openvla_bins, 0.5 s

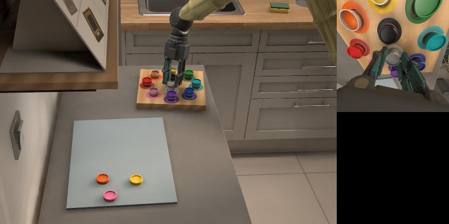R 16 -122 1783, -14 92 37, 89 27 -35, 35. Camera 1833, 3 -83 -56

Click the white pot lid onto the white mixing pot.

125 134 127 169 141 112 1
